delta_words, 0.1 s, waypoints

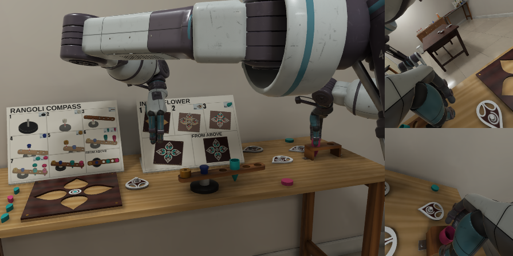R 513 430 1451, 0 100 -1, 31 1 95, 52, tips 22 23 153, 33 95 154, 9 95 154. L -135 338 1207, 0 100 0, -21 0 98, 8, tips 21 -44 153, 34 -72 155, 9 -72 154. Base. Camera 514, -1 25 97, 100 2 0

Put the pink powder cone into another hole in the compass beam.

R right 0 ccw 1 close 4t500506500i500496500m500496500 L away 1 open 1t500500500i500500501m500500500 B499500500
